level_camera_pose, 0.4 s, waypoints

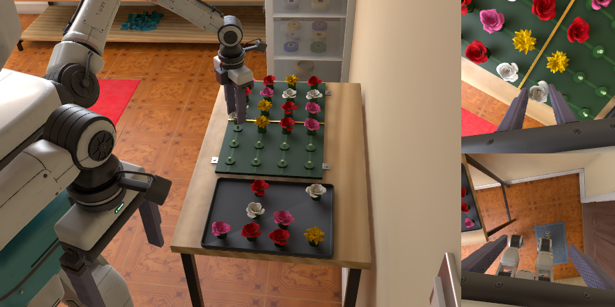R -192 589 421, 0 100 0, -44 0 -90, 128. L -45 829 1115, 0 100 0, 52 0 -86, 43. Base. Camera 889, -5 66 75, 100 7 0
R452647355500600500456500410128 L489707529500600500552500414043 B500500500

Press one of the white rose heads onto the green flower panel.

L489709529500600500552500414028
